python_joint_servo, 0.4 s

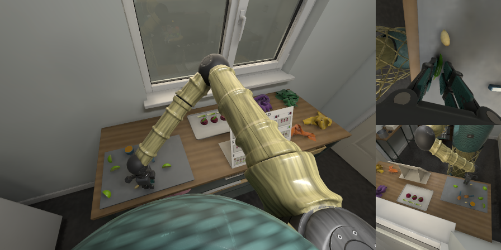R joints 97 6 51 120 -104 -53 38, 450 109 30, 0 0 -100, 98 -20 0, 18. Torso joints 830. Base. Head -15 48. Camera 127 -20 816, 65 -17 -74, -26 -97 0
arm.servo_j([1.691, 0.097, 0.882, 2.090, -1.823, -0.930, 0.658])
arm.gripper.move(0.018)
torso.move(0.830)
base.move(0.000, 0.000, 0.000)
head.move(-0.261, 0.838)

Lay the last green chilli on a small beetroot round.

arm.servo_j([1.696, 0.098, 0.884, 2.093, -1.816, -0.931, 0.656])
arm.gripper.move(0.009)
